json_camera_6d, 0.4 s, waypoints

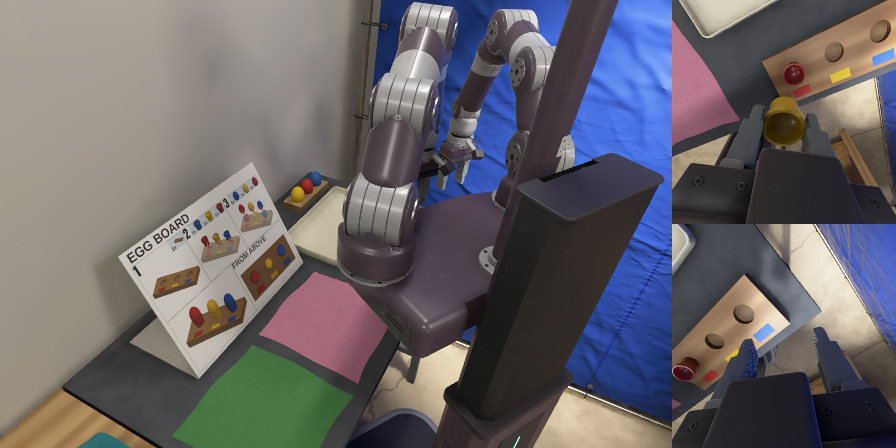R 333 -124 1415, -5 81 58, 84 -28 46, 62. L 187 -60 1208, -5 80 59, 89 -24 40, 43. Base. Camera 864, 5 -80 -59
{"right": {"position": [0.333, -0.124, 1.415], "rotation": [-0.534, -0.518, 0.668, 0.844, -0.276, 0.460], "gripper": 0.062}, "left": {"position": [0.187, -0.060, 1.208], "rotation": [-0.462, -0.545, 0.699, 0.885, -0.239, 0.398], "gripper": 0.043}, "base": [0.000, 0.000, 0.000]}

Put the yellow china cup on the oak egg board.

{"right": {"position": [0.333, -0.124, 1.415], "rotation": [-0.534, -0.519, 0.668, 0.844, -0.277, 0.459], "gripper": 0.062}, "left": {"position": [0.188, -0.060, 1.208], "rotation": [-0.462, -0.547, 0.698, 0.886, -0.240, 0.398], "gripper": 0.035}, "base": [0.064, -0.046, -0.128]}
